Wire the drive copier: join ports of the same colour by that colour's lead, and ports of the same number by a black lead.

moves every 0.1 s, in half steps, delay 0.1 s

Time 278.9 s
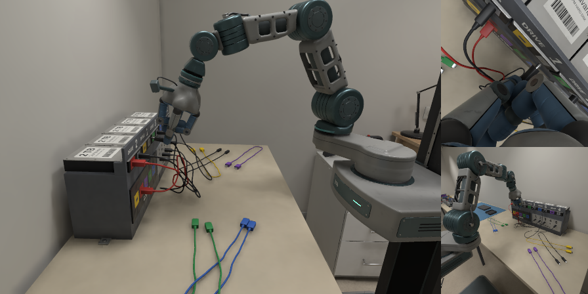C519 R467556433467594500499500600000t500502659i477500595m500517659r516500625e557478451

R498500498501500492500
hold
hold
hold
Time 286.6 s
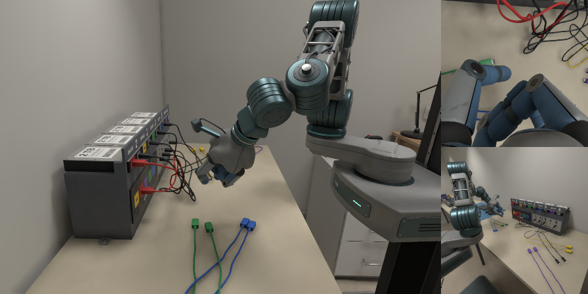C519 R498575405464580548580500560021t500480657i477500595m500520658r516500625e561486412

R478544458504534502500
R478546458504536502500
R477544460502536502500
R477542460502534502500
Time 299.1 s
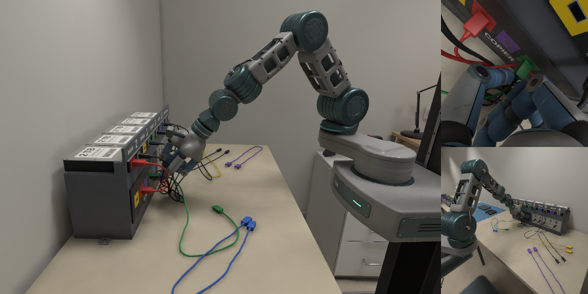C519 R464583434438578500497498600005t500486657i477500595m500511656r516500625e556485449

Re489486493
Re479476486
Re479478484
Re485484487
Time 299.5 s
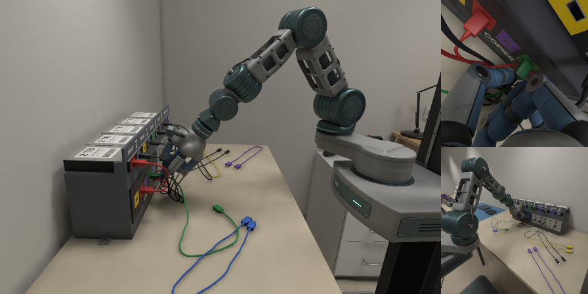C519 R464583434438578500497498600007t500486657i477500595m500512657r516500625e553481447

Re485484485
Re485484483
Re488486481
Re490488481
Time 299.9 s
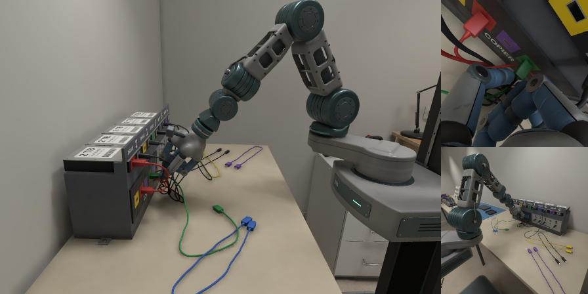C519 R464583434438578500497498600007t500486657i477500595m500512657r516500625e551478444

Re490490481
Re492490481
Re492492481
Re494494479
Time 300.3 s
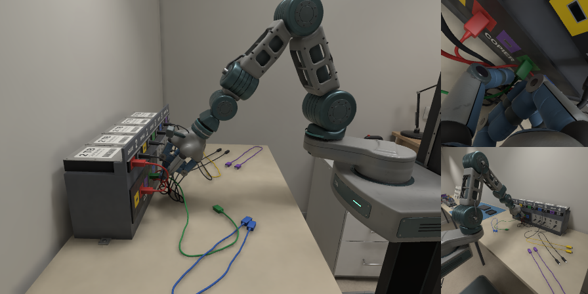C519 R464583434438578500497498600007t500486657i477500595m500512657r516500625e549476440

Re494494479
Re496496480
Re496496480
Re496498480
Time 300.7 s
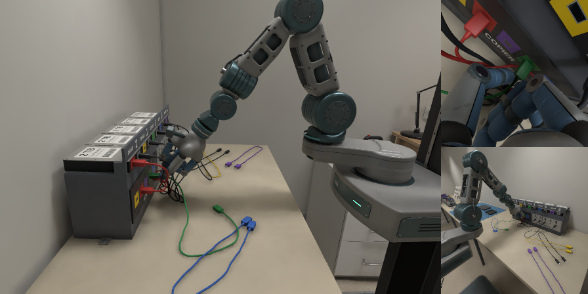C519 R464584434438578500497498600007t500486657i477500595m500512657r516500625e548475436

R498500500e496498480
Re498500478
Re498500478
Re500502480
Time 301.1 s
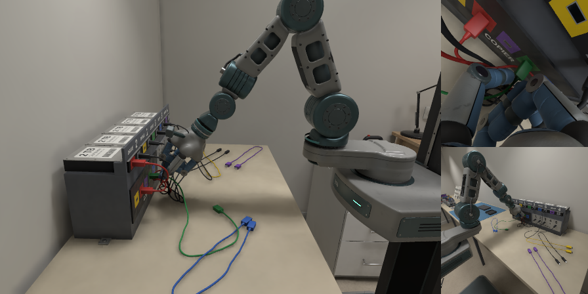C519 R464583434438578500497498600007t500486657i477500595m500512657r516500625e548475431

Re500502480
Re500504478
Re500504478
Re502506480
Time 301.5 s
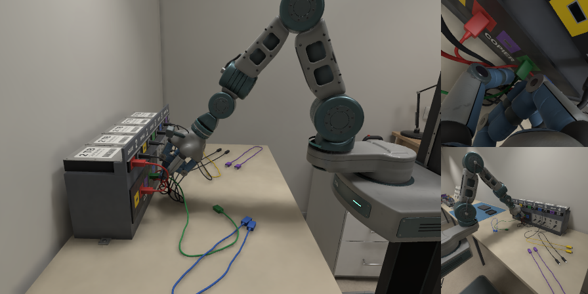C519 R464583434438578500497498600007t500486657i477500595m500512657r516500625e548475426

Re504508480
Re504508480
R502498500e508506481
R528492502e525494484
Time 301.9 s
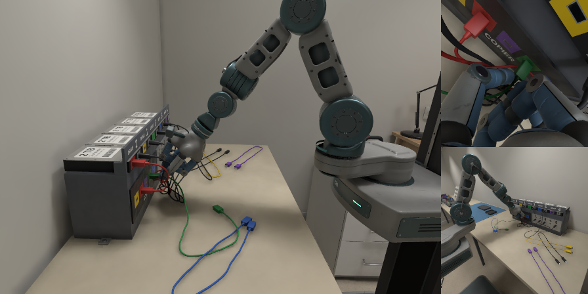C519 R464583434438578500497498600007t500486657i477500595m500512657r516500625e549477422

R560482505
R588478504
R602482501500504500500
R595492488500514500500e574482452
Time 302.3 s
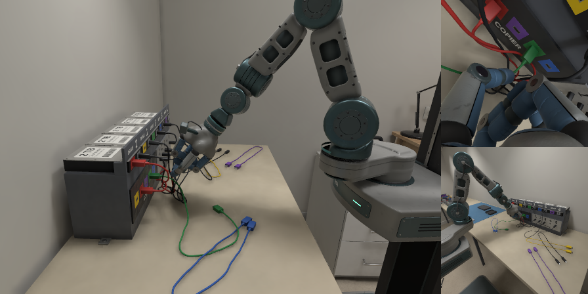C519 R478580435438578500497498600008t500486657i477500595m500513657r516500625e562471419

R582500475500526500500e566492431
R567506466500534500500e555498426
R553510466500538500500e544502428
R545512468500540498500e536506433
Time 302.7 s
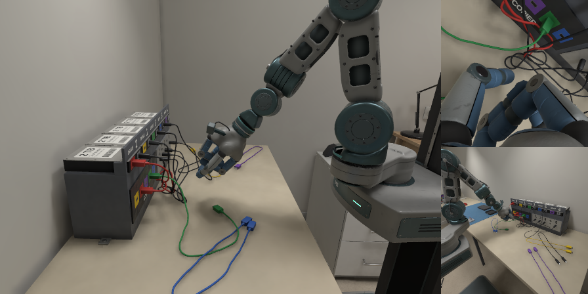C519 R494580430438578512517498599008t500486657i477500595m500513657r516500625e574471404

R541512465500542498500e530508436
R533510467500542500500e525512440
R529510464500540500500e519520443
R523510464502540500500
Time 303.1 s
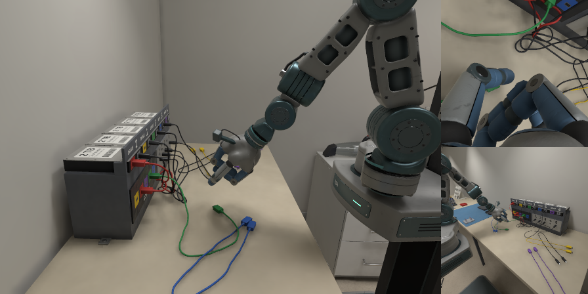C519 R503582423444578528544499590008t500486657i477500595m500514657r516500625e579473392

R519508466502542500500
R513508465502542502500
R511510465502540502500
R511510465502540500500
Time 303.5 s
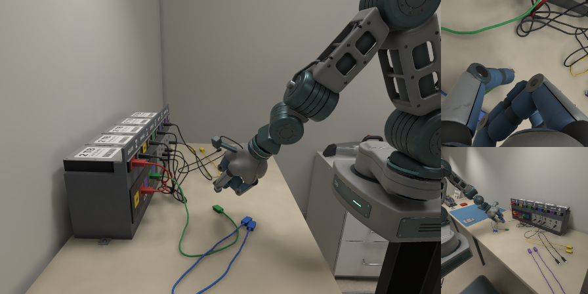C519 R507584416454578544569499573008t500486657i477500595m500514657r516500625e577477382

R511510465500540500500
R511512467500540500500
R509512467502540500500
R509510467502538500500
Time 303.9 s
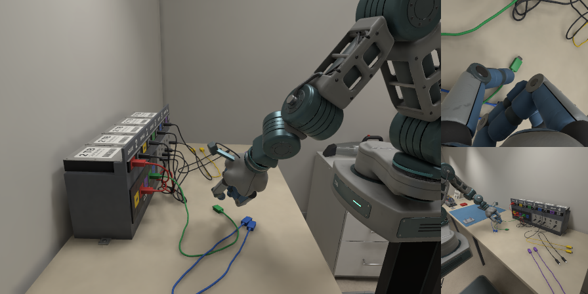C519 R510587409469577555587499550008t500486657i477500595m500514657r516500625e572483373

R509510467500538500500
R511510469500540500500
R509512471500540500500
R509512471500538500500
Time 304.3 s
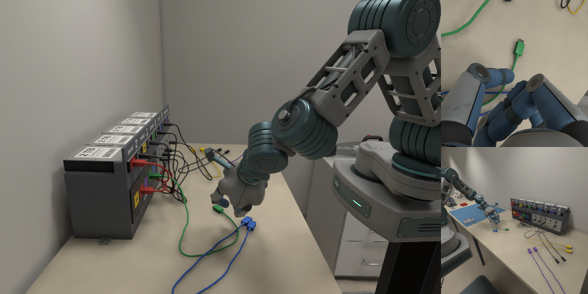C519 R513589402486577562597500522008t500486657i477500595m500514657r516500625e566490367

R511510471500538500500
R511510469502538500500e474544474
R509510471502540500500e474552476
R509510471500538500500e474554480
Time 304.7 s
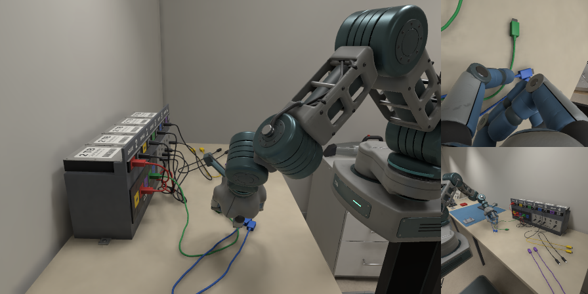C519 R515591396504577564600500494008t500486657i477500595m500514657r516500625e561498362

R508510475500536500500e473550484
R508508479500530500500e477540488
R507506485500522500500
R505504492500512500500
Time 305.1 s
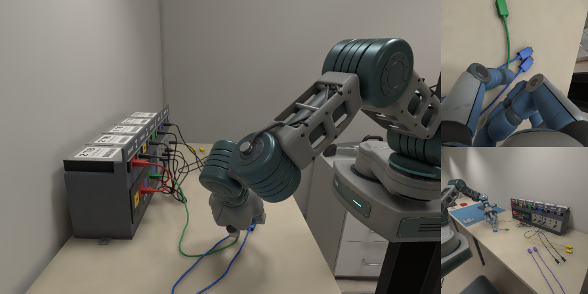C519 R517593390519577561595500470008t500486657i477500595m500514657r516500625e556506359

hold
hold
hold
R510514519500502498500
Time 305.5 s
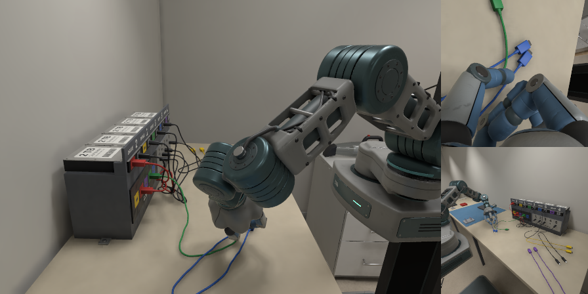C519 R518593389521577561594500466008t500486657i477500595m500514657r516500625e556507359

R521528534500506498500
R523536540500506500500
R519536534500504500500
R514534523
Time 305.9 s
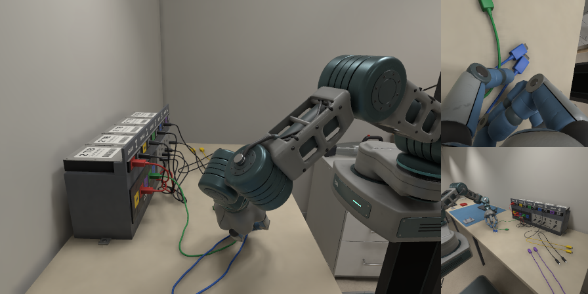C519 R522600397524576560593500463008t500486657i477500595m500514657r516500625e558512362

R507530515
R501518506
hold
Rt500499501m500501501
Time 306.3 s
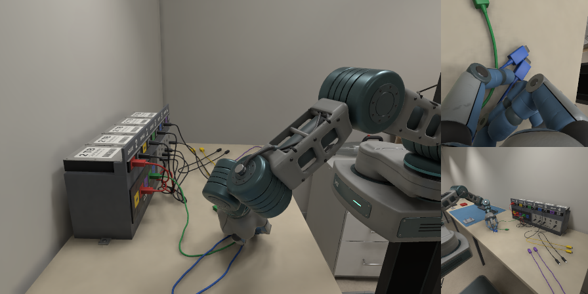C519 R523603398524576560593500462007t500487657i477500595m500513657r516500625e559515363

hold
Rt500509498m500489495
Rt500528485m500478486
hold
Rm500481487
Rt500520486m500478486
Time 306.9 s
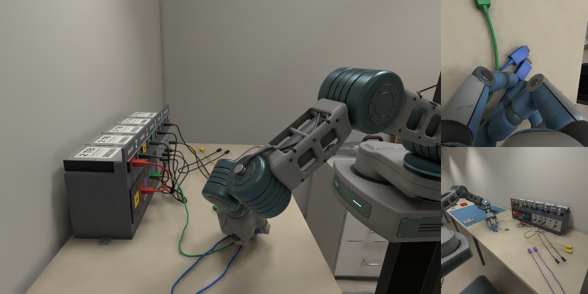C519 R523603399524576560593500463000t500494656i477500595m500512656r516500625e559515363

hold
Rm500477485
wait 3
R502480496m500482489e508498499
R501458492e510494495
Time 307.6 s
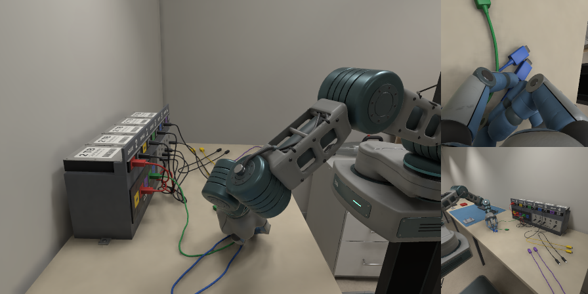C519 R523602398525576560593499463000t500496655i477500595m500514657r516500625e559515363

R497448490t500517488m500479487
R495458490t500512492m500475485
R495478494t500508495m500473484
Rm500474484
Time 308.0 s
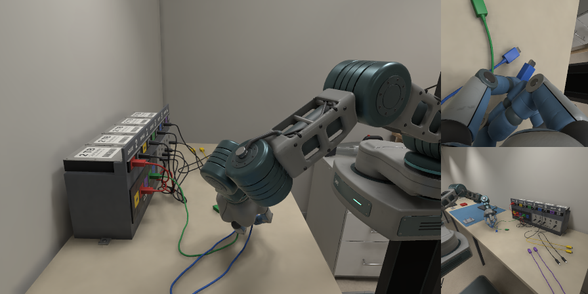C519 R522594396524577560593500463000t500501652i477500595m500518659r516500625e560512362

hold
hold
R509524493500508500500
R517548487500516500500
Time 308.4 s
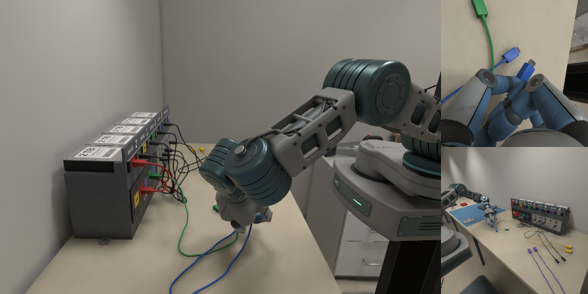C519 R523595396526577559592500461000t500500652i477500595m500517659r516500625e559513361

R516552495500514500500
R512540505e508540505
R507522507
hold
